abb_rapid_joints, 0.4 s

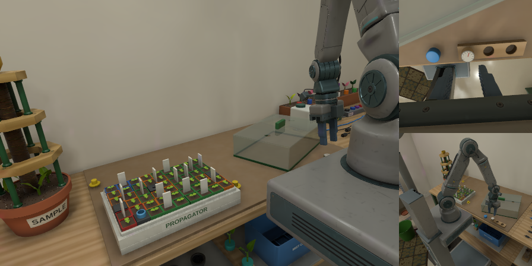R joints 28 29 -7 134 -5 25 -30, 318 -201 878, -17 0 -99, 1 -100 0, 42. Torso joints 558. Camera -148 527 1206, 83 -45 -34, -50 -86 -7
MoveAbsJ [27.8,29.3,-7.0,133.6,-5.0,25.4,-30.3], vmax, fine, tool0;
g_MoveTo 41.5;
Set_torso [557.5];

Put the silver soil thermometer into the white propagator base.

MoveAbsJ [28.2,30.9,-7.5,133.5,-5.0,23.6,-30.1], vmax, fine, tool0;
